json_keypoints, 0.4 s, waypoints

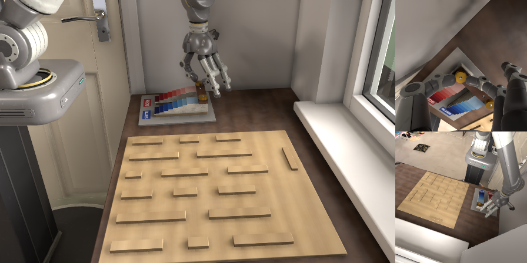R 499 285 70, 0 3 -100, 77 -63 -2, 19, tips 0 -23 159, 30 97 175, 0 20 161, -30 100 174. Camera 549 -877 548, -5 86 -50, 100 4 -2
{"arm": {"points": [499.4, 282.4, 190.3, 484.1, 297.9, 70.7, 514.5, 273.0, 70.0], "thumb": [0.0, -22.9, 158.8], "index": [30.3, 97.5, 174.9], "middle": [0.0, 19.7, 160.6], "ring": [-30.3, 100.2, 174.2]}}

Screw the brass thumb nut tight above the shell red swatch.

{"arm": {"points": [499.9, 282.8, 190.1, 482.4, 299.6, 70.5, 517.2, 272.3, 69.8], "thumb": [0.0, -26.2, 158.9], "index": [30.3, 97.1, 175.4], "middle": [0.0, 22.5, 160.6], "ring": [-30.3, 99.3, 174.7]}}
